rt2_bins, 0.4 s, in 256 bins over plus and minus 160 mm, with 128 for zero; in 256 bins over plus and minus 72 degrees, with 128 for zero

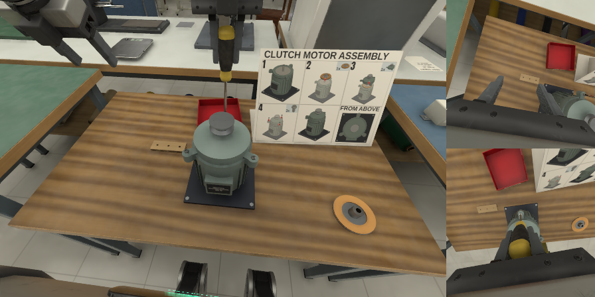R 482 42 331, 0 0 -100, 11 -99 0, 29. L 466 321 318, 41 2 -91, 4 -100 0, 70. Base. Head 6 51. Camera 116 8 489, 63 7 -78, 11 -99 0

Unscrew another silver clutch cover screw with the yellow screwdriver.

0 128 127 127 128 128 138 254 128 128 128 128 128 128 94 128 128 128 128 128
